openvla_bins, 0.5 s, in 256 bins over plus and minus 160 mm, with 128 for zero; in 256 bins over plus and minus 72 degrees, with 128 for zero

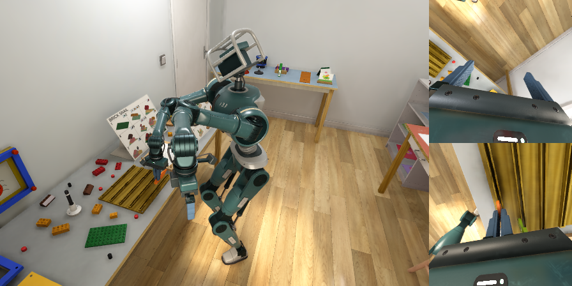R -301 181 1280, -6 89 46, -94 -21 27, 5. L -85 180 760, -3 84 55, 27 53 -80, 110. Base. Camera 932, 3 -84 -55

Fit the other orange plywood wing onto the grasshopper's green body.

129 56 121 131 129 128 0 128 128 128 128 128 128 255 128 128 128
